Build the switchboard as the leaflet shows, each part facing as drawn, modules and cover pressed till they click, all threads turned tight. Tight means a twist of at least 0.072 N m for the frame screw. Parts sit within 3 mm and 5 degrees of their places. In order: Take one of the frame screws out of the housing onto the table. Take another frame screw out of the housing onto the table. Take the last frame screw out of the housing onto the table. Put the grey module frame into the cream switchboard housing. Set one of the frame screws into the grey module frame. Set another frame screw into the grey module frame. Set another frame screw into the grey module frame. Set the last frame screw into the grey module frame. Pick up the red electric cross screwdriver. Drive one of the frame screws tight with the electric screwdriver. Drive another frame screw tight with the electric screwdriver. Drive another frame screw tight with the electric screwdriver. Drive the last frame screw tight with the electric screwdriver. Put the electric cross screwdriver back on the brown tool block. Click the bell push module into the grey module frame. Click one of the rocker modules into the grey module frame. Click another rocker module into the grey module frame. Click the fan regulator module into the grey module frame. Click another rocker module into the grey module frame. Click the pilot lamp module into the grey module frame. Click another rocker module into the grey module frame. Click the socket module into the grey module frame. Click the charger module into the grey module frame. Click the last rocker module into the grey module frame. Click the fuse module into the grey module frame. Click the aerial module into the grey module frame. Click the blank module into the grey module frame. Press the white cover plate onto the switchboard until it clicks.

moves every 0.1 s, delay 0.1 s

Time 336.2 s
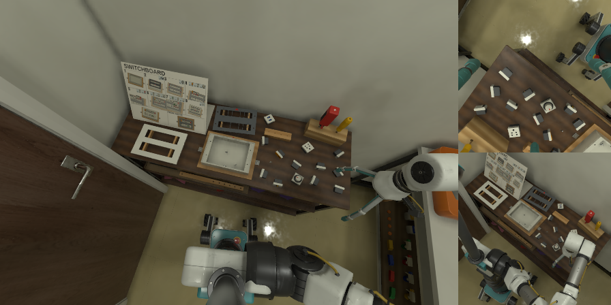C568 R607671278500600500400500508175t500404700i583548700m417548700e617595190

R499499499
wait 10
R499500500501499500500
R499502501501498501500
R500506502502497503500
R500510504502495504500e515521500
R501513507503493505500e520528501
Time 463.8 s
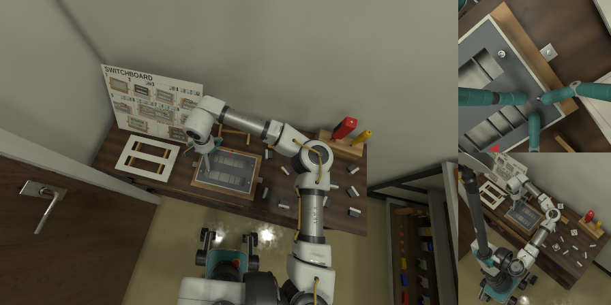C568 R475705323500600500482500598022t500482667i515509668m485508668e560638298

R503498498
R503498498
R503498498
R503497498
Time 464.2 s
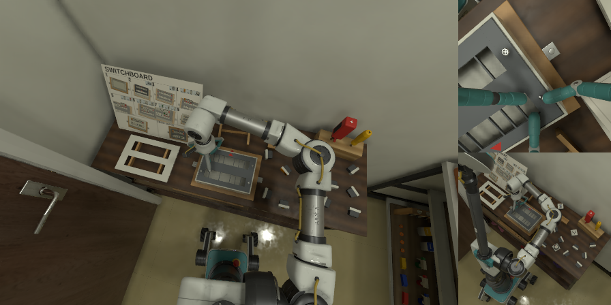C568 R476704323500600500482500598023t500482667i517509668m485508668e561638298

R501493499i498499499
R499487500i498499499
R496481500
R494478500
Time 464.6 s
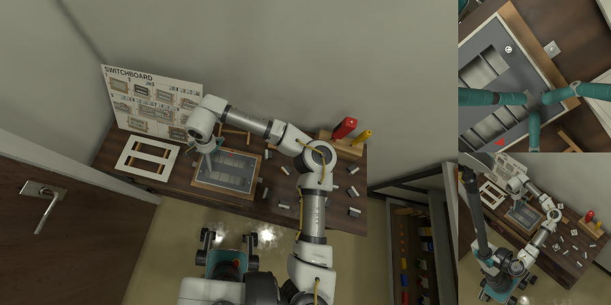C568 R476702323500600500482500598022t500482667i515508667m485508668e561637298

R494481500
R496488500
hold
hold
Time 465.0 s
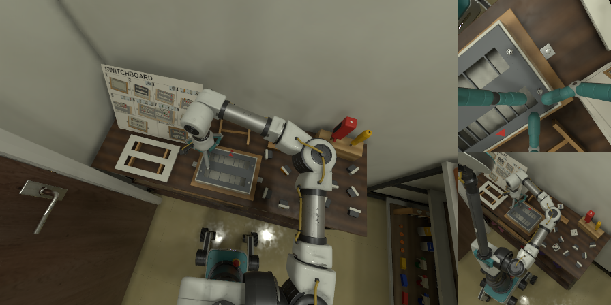C568 R475696323500600500482500598022t500482667i515508667m485508668e559634298

hold
R499498499
R499492499501500500500e500496498
R499483498e499490494
R499473498e497482490
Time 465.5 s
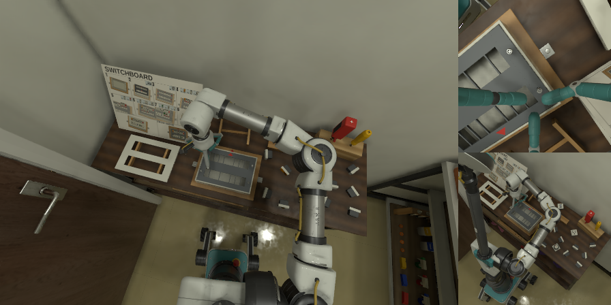C569 R475696324500600500482500598022t500482667i515508667m485508668e559634298

R499466497501500500500e496477488
R499466498e495476488
R499468499e495477489
R499472500e495478490
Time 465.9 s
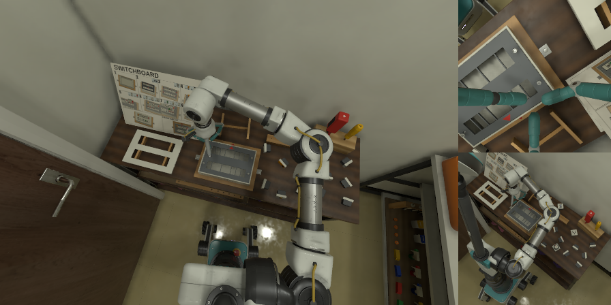C568 R476695337500600501482499598022t500482667i515508667m485508668e559637307

R499477499e495480491
R499482500499500500500e496483491
Re496489493
hold
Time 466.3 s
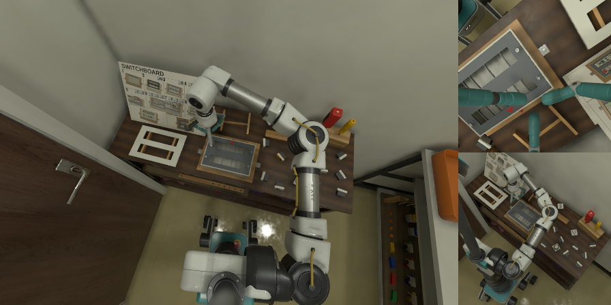C568 R477697348500600501482499598022t500482667i515508667m485508668e559639315

R499500500
hold
hold
hold
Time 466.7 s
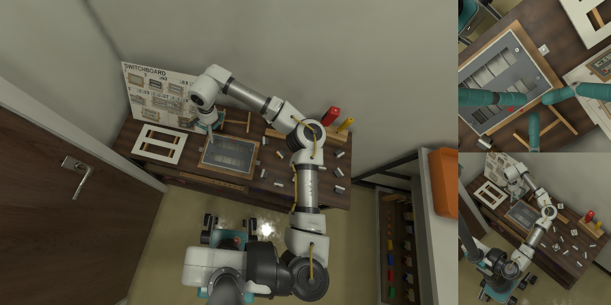C568 R477700351500600500482500598022t500482667i515508667m485508668e558640317

hold
R502489499500503500500
R507481500500508500500
R522478502500523500500
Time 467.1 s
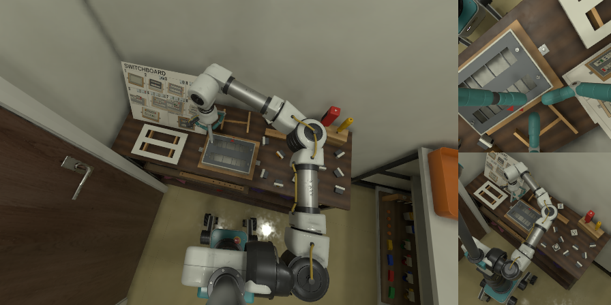C568 R478698351500600500483500599022t500482667i515508667m485508668e559640317

R539484504500540500500
R557492507500554500500
R568498508500561500500
R575503509500562500500
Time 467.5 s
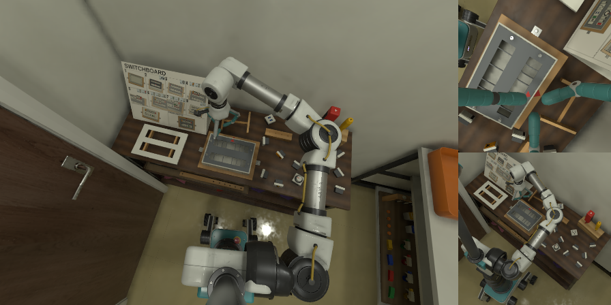C568 R492694353500600500529500596022t500482667i515508667m485508668e568637315

R577506509499562500500
R578508509499562499500
R577508509499563499500
R575508509500564499500
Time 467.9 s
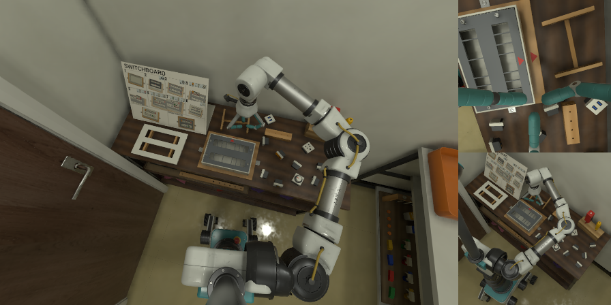C568 R517696357499600500586501552022t500482667i515508667m485508668e588639308

R570508508500563499500
R557507506500556499500
R542505504500546499500
R523502502500529499500
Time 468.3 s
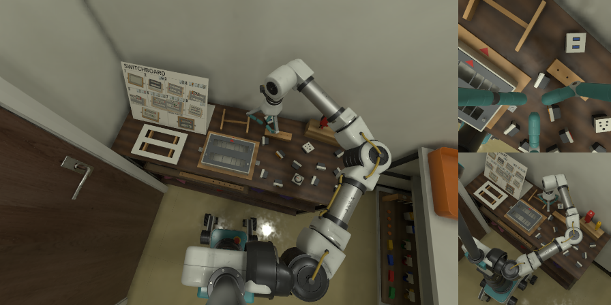C568 R540699360500600500599500484022t500482667i515508667m485508668e602641300

hold
hold
hold
hold
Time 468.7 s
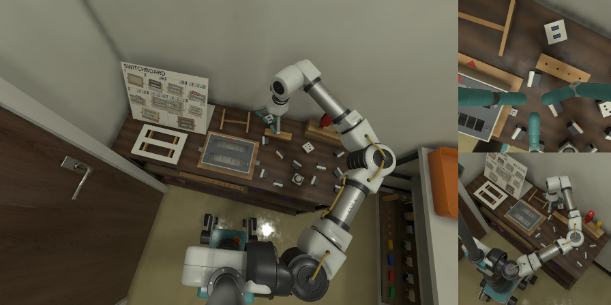C568 R544699361500600500594500465022t500482667i515508667m485508668e605642298

Rt500497504i503502504m498502504
Rt500480519i516510519m484510519
Rt500452530i541524531m459524530
Rt500436525i551529526m449529525
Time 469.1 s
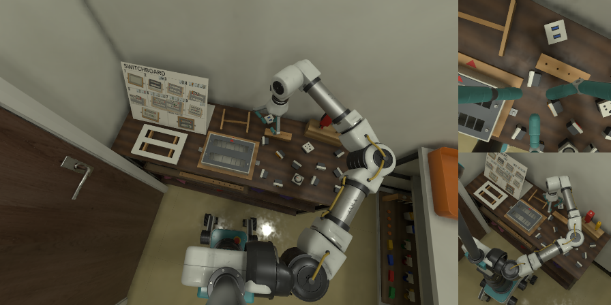C568 R544699361500600500594500466050t500467682i526516682m473515682e605642298

Rt500449510i542524511m458524511
Rt500475501i527516501m473516501
Rt500491499
hold
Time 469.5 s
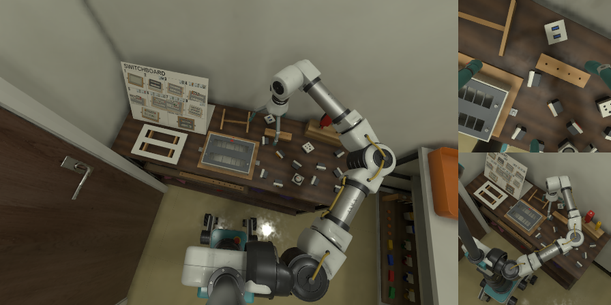C568 R544699361500600500594500466175t500406700i581547700m419547700e605642298

Ri501500500m499500500
R499496499t500506500i495497500m505497500
R499493499t500512500i490494500m510494500
R500488499500501500500t500512500i491494500m510494500
R501485498500503500500t500511500i491495500m509494500e501492498
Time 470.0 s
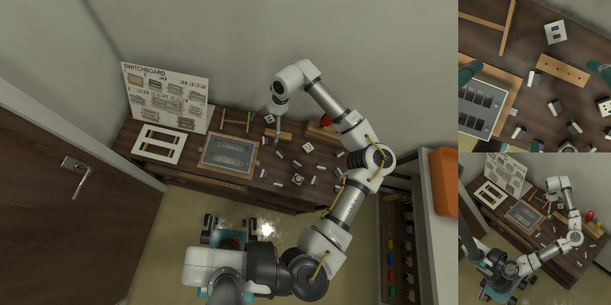C568 R544699361500600500594500466166t500411700i577545700m423545700e605641298

R503482497500508500500t500511500i491495500m510494500
R507481496501515500500t500511500i491495500m510495500
R512482495500522500500t500511500i491495500m510495500
R517482495500527500500t500511500i491495500m510495500
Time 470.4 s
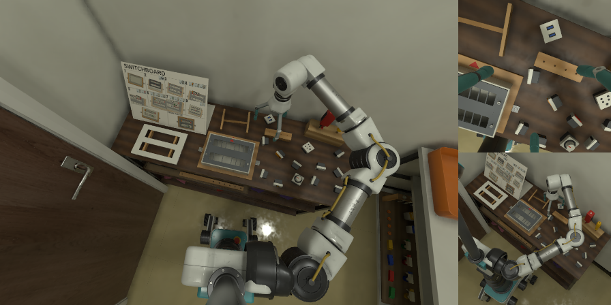C568 R545694360500600500591500458136t500427700i565538700m436537700e606638297

R521483495500529500500t500511500i491495500m510494500
R524484495500530500500t500511500i491495500m510494500
R526485496500530500500t500511500i491495500m510494500
R529485498500530500500t500512500i491494500m510494500
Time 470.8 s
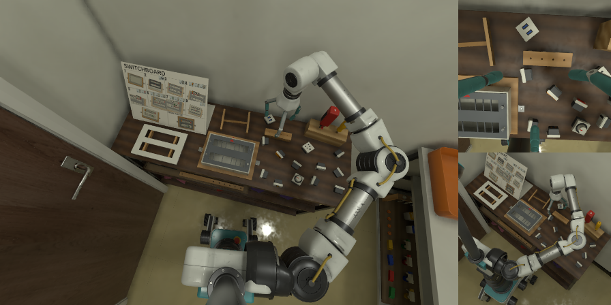C568 R552688359500600500573500431108t500441700i554531700m448530700e609636294

R530485499500529499500t500505500i490494500m509495500
R532486500500529499500t500505500i491495500m504497500
R532487501500528499500t500503500i496498500m503498500
R533488502500528500500i498499500m503498500
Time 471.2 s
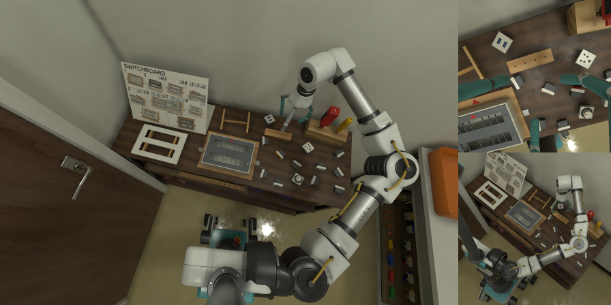C568 R562684359500600500545500411083t500452700i542524700m459524700e613635290

R534488502500528500500t500507499i492496499m510494499
R533488503500527500500t500501500i499499500m500500499
R534488504500527499500t500499500m497502500
R533489505500526499500
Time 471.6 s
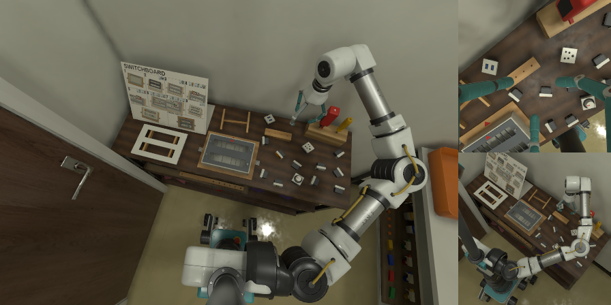C568 R574680360500600500513500401070t500458699i536521699m466520699e617634286

R533490505500525499500
R534490506501525500500e504493494
R534490507501525500500e503495495
R534490507500526500500e501493496
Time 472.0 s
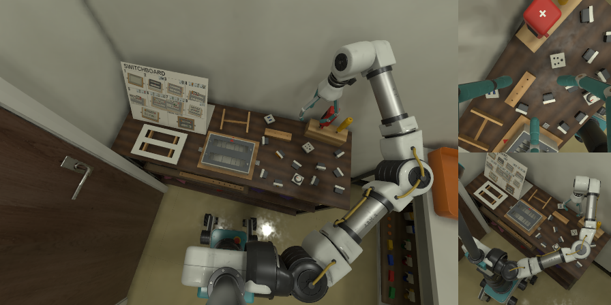C568 R586677362500600500483500401078t500455699i539522700m461523699e618632284

R533491508500526499500e499497499
R533492509500526499500
R531493509500525499500
R530495508500525499500
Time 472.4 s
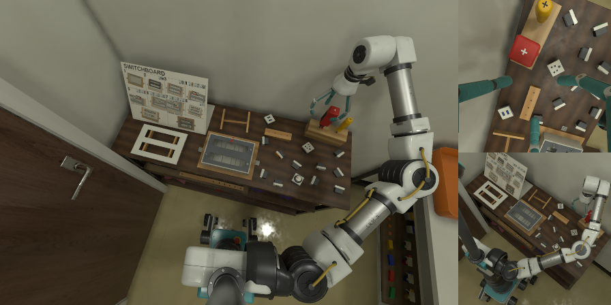C568 R598674365500600500454500411078t500455699i539522700m461523699e618630283

R526496508500524499500
R523497507501522499500
R518499506501519499500
R513502504501514500500
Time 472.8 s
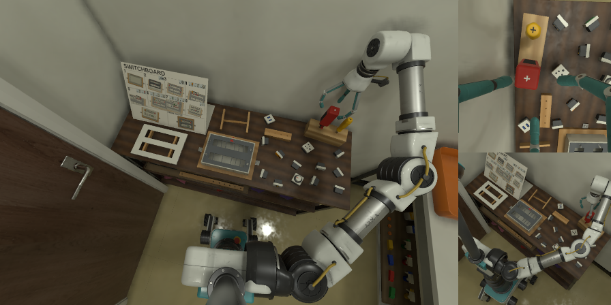C568 R607673369500600500431500428078t500455699i539522700m461523699e617629284

R508502502500508500500
R504501501500504500500
hold
R499499499
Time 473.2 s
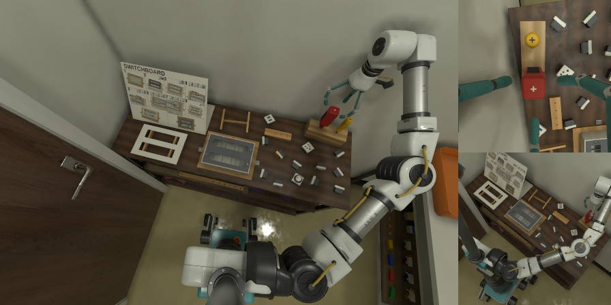C568 R611674370500600500422500437078t500455699i539522700m461523699e616629285

hold
hold
R498509499t500505500i495498500m504497500
R498520499500499499500
R498532499500498499500t500505500i495497500m504498500
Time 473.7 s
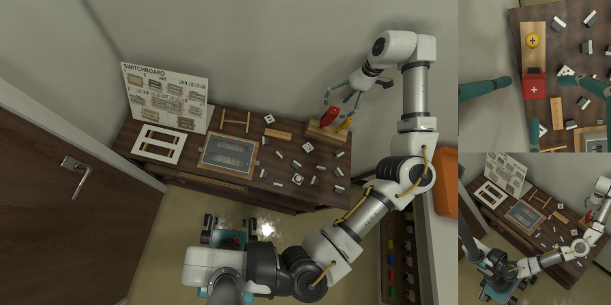C568 R611675370500600500422500437076t500456700i538522700m461522700e616630285

R499539499t500501500i499499500m501500500
R499544499t500509498i489493497m512494498
R499546499t500502500i498499500m502499500
R499544499t500507499i492495499m508495499
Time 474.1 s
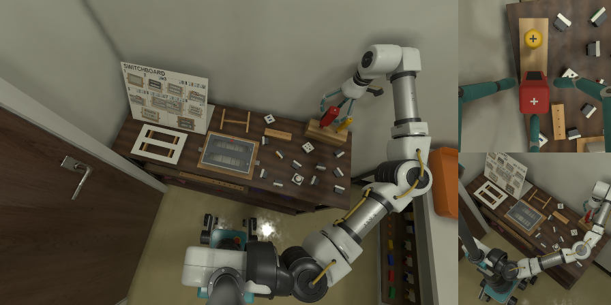C568 R611687370501600500423500436062t500463699i532518699m467519699e619636283

R499538499t500497501i504503501m496502501
R498527498
R498517499
R499508499i502501500
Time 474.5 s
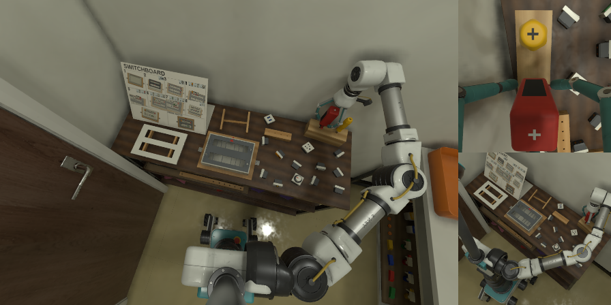C568 R611701370501600500423500436059t500464699i530518699m469518699e621642282

hold
hold
Rt500503500i498498500m502499500
Rt500508500i493496500m507496500
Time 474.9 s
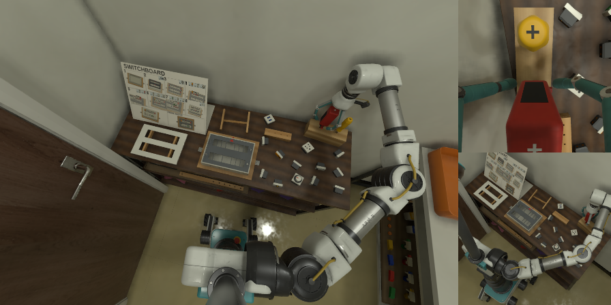C568 R611704370501600500423500436062t500463699i532519699m468519700e621643282

Rt500512500i490494500m510494500
Rt500504499i496497499m505497499
Rt500513496i484491495m516491495
Rt500526491i469481487m530483488
